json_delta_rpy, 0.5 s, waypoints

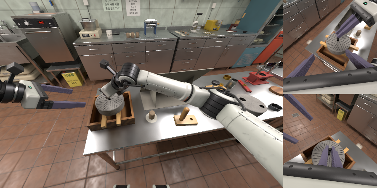R 523 190 191, 41 58 -71, 82 -57 1, 13. L 462 320 214, 54 -46 -71, -64 -77 0, 128. Base. Head 0 45. Camera 151 0 547, 71 0 -70, 0 -100 0

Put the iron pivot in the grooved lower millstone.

{"right": {"position": {"x": 0.8, "y": -2.4, "z": -8.4}, "rotation": {"roll": 0.5, "pitch": 1.0, "yaw": -0.5}, "grip": 0.00}}
